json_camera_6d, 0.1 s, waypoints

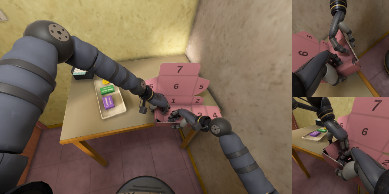R 130 131 655, -53 55 65, -27 -83 49, 19, tips 16 31 123, 21 64 125, 4 66 125, -12 65 122, -28 68 109. L 66 81 696, -2 60 80, -100 4 -6, 35, tips 9 -22 124, 21 -71 124, 4 -74 124, -12 -73 121, -27 -74 109. Base. Head 3 52. Camera 1442, 0 -61 -79
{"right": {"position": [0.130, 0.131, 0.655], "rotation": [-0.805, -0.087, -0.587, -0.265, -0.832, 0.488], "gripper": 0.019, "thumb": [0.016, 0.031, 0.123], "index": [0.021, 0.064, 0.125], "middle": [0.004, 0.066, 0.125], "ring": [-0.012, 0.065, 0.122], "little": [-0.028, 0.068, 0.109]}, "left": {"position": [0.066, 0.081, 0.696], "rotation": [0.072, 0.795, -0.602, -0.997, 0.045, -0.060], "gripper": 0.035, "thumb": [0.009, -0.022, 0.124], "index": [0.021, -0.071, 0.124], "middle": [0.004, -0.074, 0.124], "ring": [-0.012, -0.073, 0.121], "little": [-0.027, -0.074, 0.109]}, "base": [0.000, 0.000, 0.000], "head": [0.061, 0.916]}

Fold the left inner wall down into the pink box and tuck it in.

{"right": {"position": [0.110, 0.131, 0.653], "rotation": [-0.810, -0.109, -0.577, -0.247, -0.828, 0.504], "gripper": 0.011, "thumb": [0.015, 0.034, 0.123], "index": [0.021, 0.060, 0.125], "middle": [0.004, 0.064, 0.125], "ring": [-0.012, 0.061, 0.122], "little": [-0.028, 0.063, 0.109]}, "left": {"position": [0.066, 0.084, 0.696], "rotation": [0.060, 0.795, -0.604, -0.998, 0.030, -0.060], "gripper": 0.020, "thumb": [0.007, -0.056, 0.112], "index": [0.020, -0.056, 0.120], "middle": [0.004, -0.066, 0.122], "ring": [-0.011, -0.067, 0.120], "little": [-0.027, -0.074, 0.109]}, "base": [0.000, 0.000, 0.001], "head": [0.055, 0.915]}
